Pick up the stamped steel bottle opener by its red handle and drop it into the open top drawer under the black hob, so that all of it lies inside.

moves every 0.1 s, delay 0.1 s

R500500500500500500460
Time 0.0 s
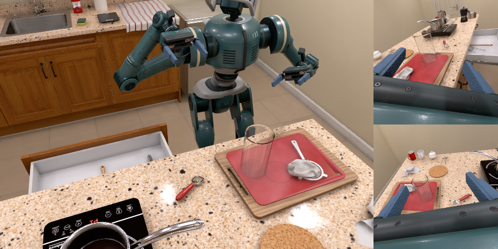C538 R501605473548530418415495448110e431650520 L597649507432506426435543563110e657689605

R500508494503502500460
R500521485507505499460
R500531477510508498460
R500536473513511498460
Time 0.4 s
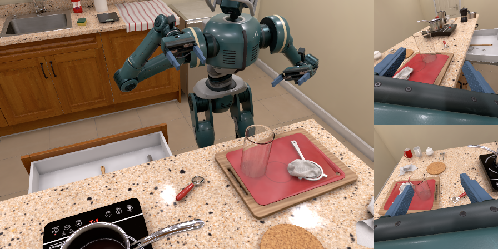C538 R501611468544535418412499452086e431651520 L597649507432506426435543563110e657689605

R500537473514512498464
R500536475514513498500
R499535476513513498500
R499533477513514499500
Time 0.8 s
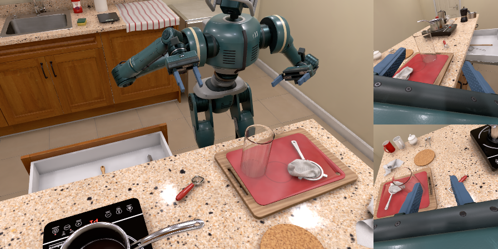C538 R501628456530551420405509470050e429647522 L597649507432506426435543563110e657689605

R499532478512514499500
R498532478512515499500
R497532478512516498500e509431498
R497531479511516499500
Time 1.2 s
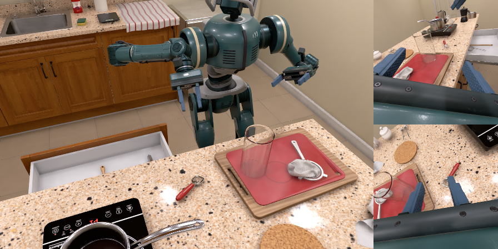C538 R500642446513565425401513494045e427624523 L597649507433506426435543563110e657689605

R498531479510516499500
R499530479510516500500
R499530479510516500500
R499531478509516500500
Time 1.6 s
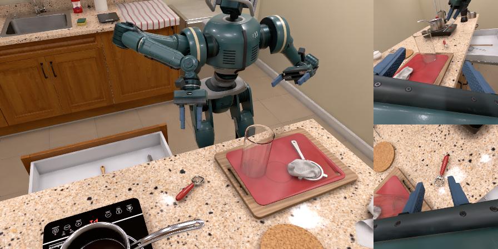C538 R500656437497576435403513520045e438601516 L597649507433506426435543563110e657689604

R498532477508517501500
R498532477508517501500
R499533476507517501500
R499535475506517502500
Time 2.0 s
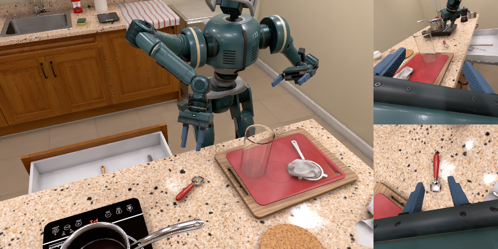C538 R499670427481583448411507545045e454594502 L597649507433506426435543563110e657689604

R500534477505515502500
R500529480504512502500
R500518486503507501500
R500507494501503501500
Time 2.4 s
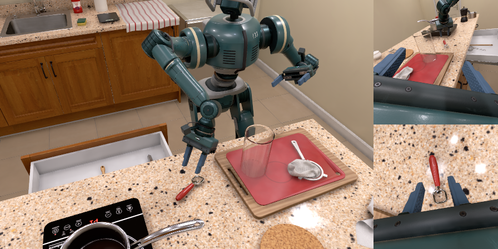C538 R500684418468586460422500563045e470599489 L597650507433506426435543563110e657689604

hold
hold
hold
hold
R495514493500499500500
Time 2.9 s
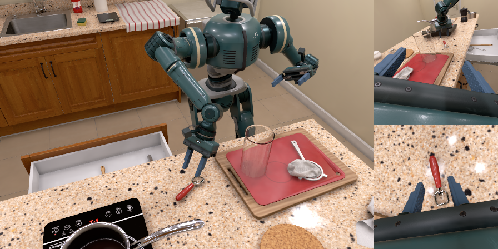C538 R500685417467586461423500564045e473600488 L597649507432506426435543563110e657689604

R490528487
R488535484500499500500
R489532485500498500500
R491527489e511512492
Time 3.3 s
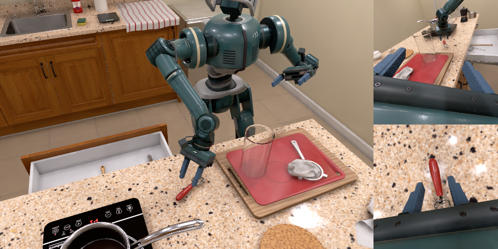C538 R496695412468586461422500563045e475606485 L597649507432506426435543563110e657689604

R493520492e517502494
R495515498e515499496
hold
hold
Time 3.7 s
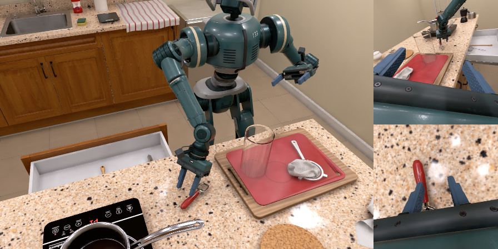C538 R495700409469585458421502562045e480608483 L597649508432506426435544563110e657688605

hold
R497501501e494505500
R499486500e490500503
R503472493502500501500
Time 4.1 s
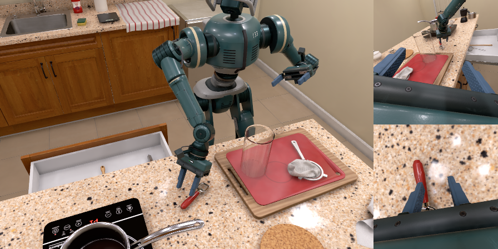C538 R495700409470586458421502561046e478608483 L597650507432506426435543563110e657689605

R507464488
R509469482501499500500
R508476479501498500500
R505487487
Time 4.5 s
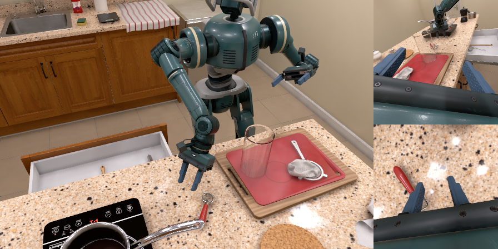C538 R497687403469586460421500561045e479605484 L597649507432506426435543563110e657689605

R501495497
R500499500
hold
hold
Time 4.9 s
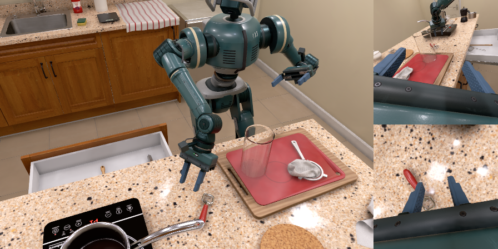C538 R498684400470586460420500560045e481605483 L597649507432506426435543563110e657689605

R500500500 L500502500
Re498503501 L500504500e500504500
Re498505501 L500506500e500507499
Re498506502 L500509500e501510499
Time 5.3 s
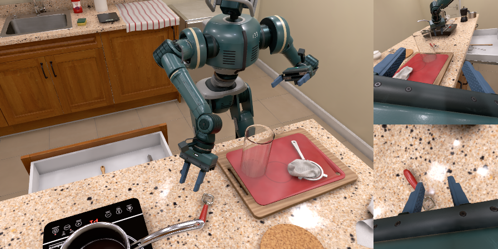C538 R498684400470586460420500560045e480606483 L597651507432506427435543563110e657689605

R500499500e498506503 L500511500e500512500
Re498508503 L500514500e500514500
Re498509503 L500516500e500516500
Re499511504 L500518500e501518500
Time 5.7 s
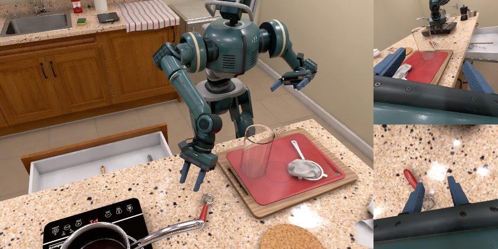C538 R498684400470586460420500560045e480609484 L597656507432506426435543563110e657694605

Re499511504 L500519500e501519499
Re499512504 L500519500e500520499
Re499512504 L500520500e500520500
Re499513504 L500521500e500520501
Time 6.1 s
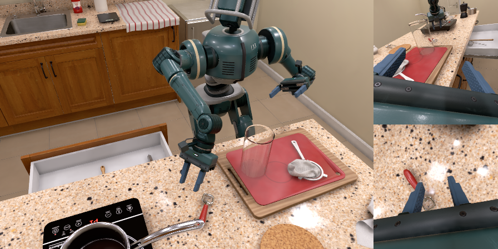C538 R498684400470586459420500560045e479614486 L597665507432506427436543563110e657703605

Re499513504 L500522500e499521501
Re500513504 L500522500e499521501
R500500501e500514504 L500521500e500520501
Re499515503 L500520500e501520500
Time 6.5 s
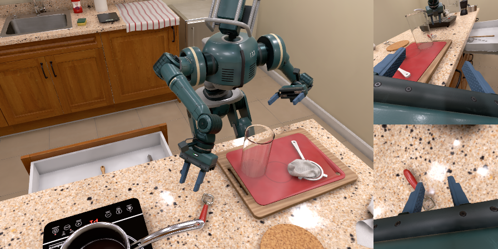C538 R498684400470586459420500560045e479620488 L597674507432506426435543563110e657712605

Re499516503 L500518500e501520499
Re500516502 L500517500e501519498
Re500514502 L500515500e501517499
R500501500e500511501 L500513500e500514500
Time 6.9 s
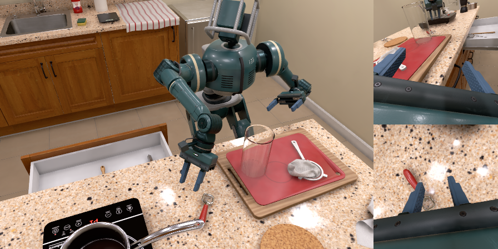C538 R498684400470586460420500560045e479626489 L597682507432506427435543563110e657720605

Re500509501 L500511500e500511500
L500509500e500508500
L500506500e500505500
Le500503500
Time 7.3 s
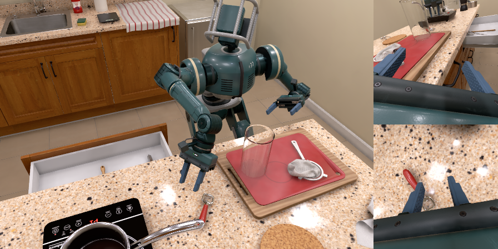C538 R498684400469586460420500560045e479631489 L597687507432506427435543563110e657725605

L500501500
hold
hold
R507509493498493501500
R514516487496486502500
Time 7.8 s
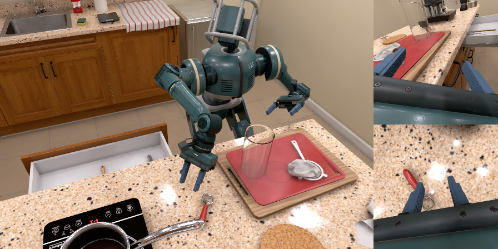C538 R498684400469586460420500560045e479631489 L597687507432506426435543563110e657726604

R516519486496484502500
R515517486496483502500
R515516486495483502500
R514517486495483502500
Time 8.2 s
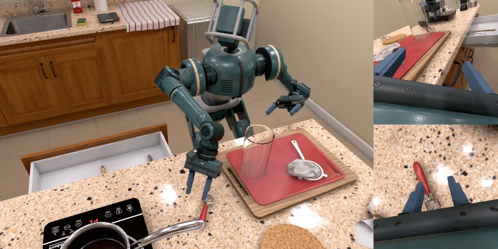C538 R505691394478583449409500540045e479634488 L597687507432506426435543563110e657726604

R512519485496485501500
R509521483497488501500
R505520484498493501500
R502516487
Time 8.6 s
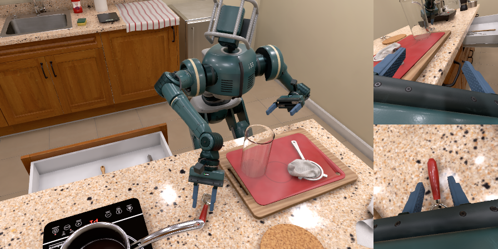C538 R510699388488579440402500519045e479639485 L597687507432506426435543563110e657726605

R500509493
hold
hold
hold
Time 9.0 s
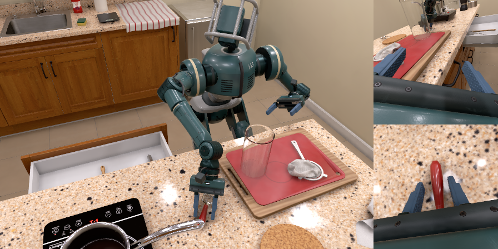C538 R510704385489579439401500517045e481643483 L597687507432506426435543563110e657726605

R499500500500500500460
R499500500500500500460
R500500500500500500460
R500500500500500500464
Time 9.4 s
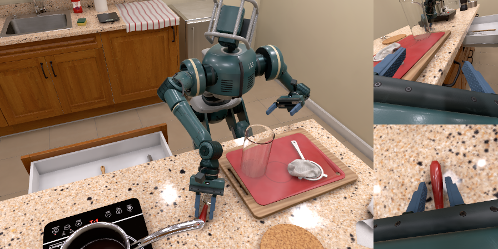C538 R510704385489579439401500517031e481642483 L597687507432506426435543563110e657726605

hold
hold
R500498500
R500489501e496498502
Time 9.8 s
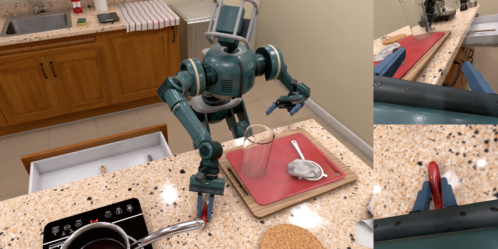C538 R510704385489579439401500517021e481642483 L597687507432506427435543563110e657726605

R499478502
R495470506
R492467509
R494479507
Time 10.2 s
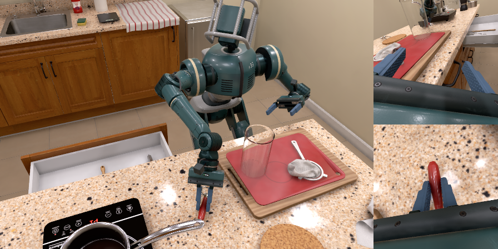C538 R509694386489578439401500517021e479639485 L597687507432506427435543563110e657726605

hold
hold
R500500500
R498499501
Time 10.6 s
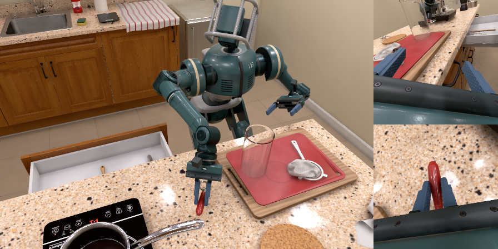C538 R508690387489579439401499517021e477637487 L597687507432506426435543563110e657726605

R487500507500502500500
R474502515500505499500
R462503522501508499500
R456504525501510500500e467498518
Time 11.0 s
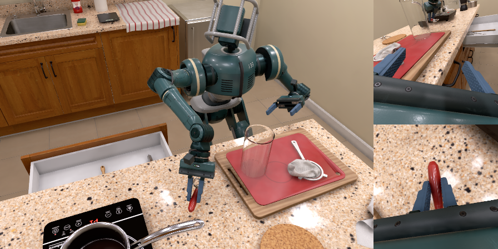C538 R500691392487579440402500522021e472635489 L597687507432506427436543563110e657726605

R454504526501511500500e466501520
R454504526501512500500e468502520
R453503527501513500500
R453504527501513500500
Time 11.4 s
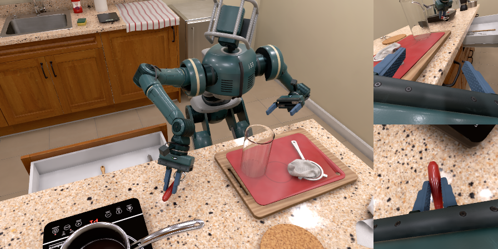C538 R479692403476579444408500539021e457635498 L597687507432506427436543563110e657726605

R453504527501514499500
R453504526502514499500
R454503526502514500500
R453503527501514500500
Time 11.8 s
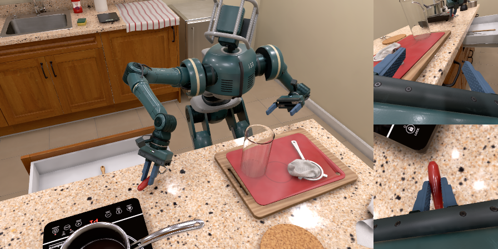C538 R458693414467580451418500557021e444638508 L597687507432506427436543563110e657726605

R453503527501515500500
R453503527501515499500e478526520
R453503526501515500500
R453503526501515500500
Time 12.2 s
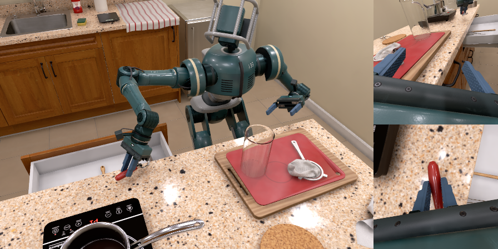C538 R437694426458581460432501573021e433647517 L597687507432506427435543563110e657726605

R453502526501515500500
R454502526500515500500e491569507 Le500500500
R454504526500515500500
R451508528501516500500
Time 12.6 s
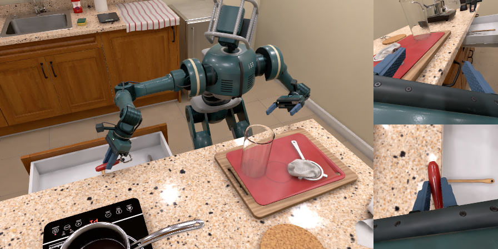C538 R417696437451582470449501586021e427670523 L597687507432506427436543563110e657726605

R451510527501515500500e502529507
R451514526501515499500e499515510
R452519524501514499500e497507512
R455523521501513500500e497505510
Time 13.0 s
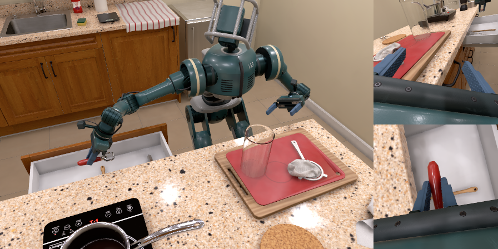C538 R396701448447583482470501595021e428686525 L597687507432506427436543563110e657726605

R458528518501513500500e497501509
R461533515501513500500e498499506
R465536511500511500500
R469539508500510500500
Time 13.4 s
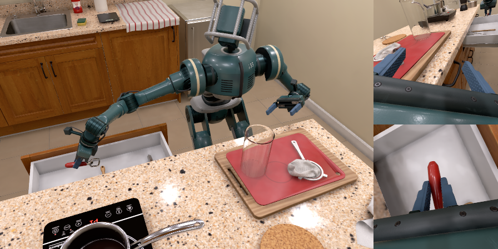C538 R378714455445583494488500599021e427687529 L597687507432506427436543563110e657726605

R475539504500508499500
R480536501500505500500
R485531500499503500500
R488527499499501500500
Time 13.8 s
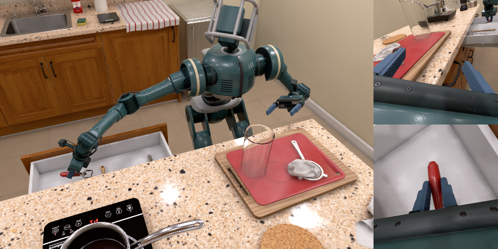C538 R368731457445584500499500600021e427687527 L597687507432506426435543563110e657726605

R491521498
R494515498
R497508499
hold
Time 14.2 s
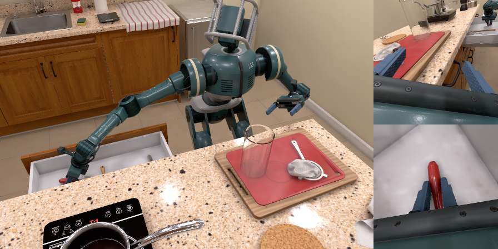C538 R364739457445584499499500600021e429688524 L597687507432506426435543563110e657726605

hold
R499500500500500500531
hold
hold
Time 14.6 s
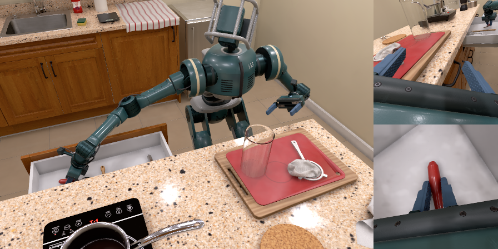C538 R364739457445584499499500600025e429689523 L597687507432506426435543563110e657726605

hold
hold
hold
R501497501
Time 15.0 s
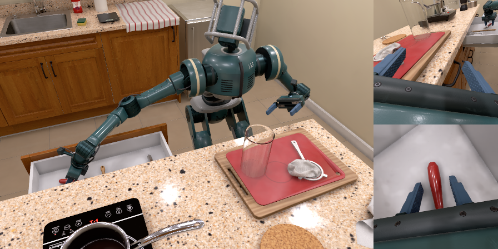C538 R364739457445584499499500600052e429689523 L597687507432506426435543563110e657726605

R502486501
R502472502
R505460504
R508452506e495494508
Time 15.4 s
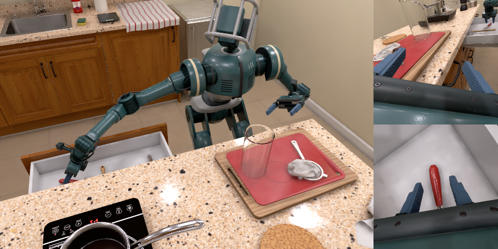C538 R365731457445584499499501600052e428686525 L597687507432506427435543563110e657726605

R512450509e498503508
R515451513
R517454518
R518457520501501501500e496497510
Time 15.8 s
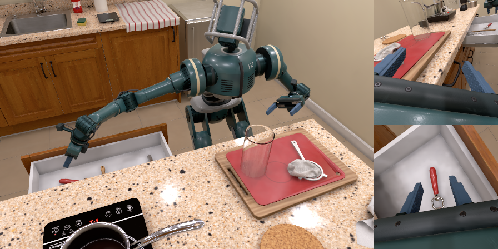C538 R371709461446584498499501600052e426686529 L597687507432506427436543563110e657726605

R516464517e495491510
R514471513e497493505
R508484507e499497502
R502496503
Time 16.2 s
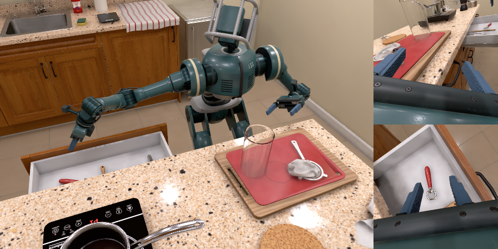C538 R378695467445583499499501600052e425684533 L597687507432506427435543563110e657726605

hold
hold
hold
hold
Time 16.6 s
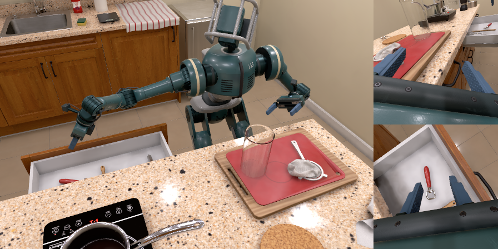C538 R378695468445584499499500600052e425684533 L597687507432506427435543563110e657726605

hold
hold
hold
hold
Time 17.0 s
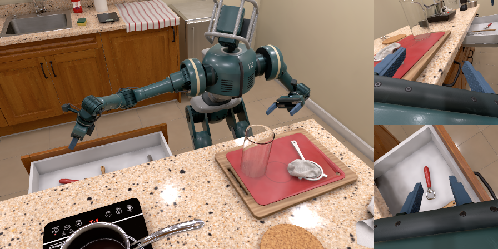C538 R378695468445584500499500600052e425684533 L597687507432506427435543563110e657726605

hold
hold
hold
hold
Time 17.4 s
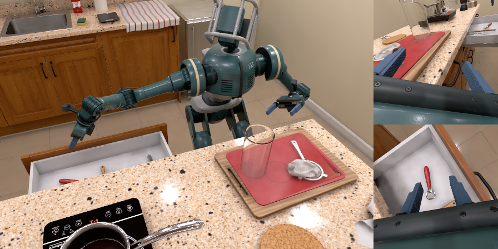C538 R378695468445584500499500600052e425684533 L597687507432506427435543563110e657726605

done
